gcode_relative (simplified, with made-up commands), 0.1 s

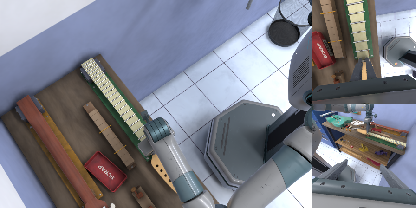R 389 -254 280, 15 73 -67, 96 -28 -9, 128. L 558 342 75, 2 0 -100, -64 -76 -1, 13. Base. Camera 496 630 1318, 8 -35 -93, -98 -22 0

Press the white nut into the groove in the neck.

T1 G91 G1 X0.6 Y0.4 Z-0.1
T2 G91 G1 X0.4 Y0.2 Z9.1
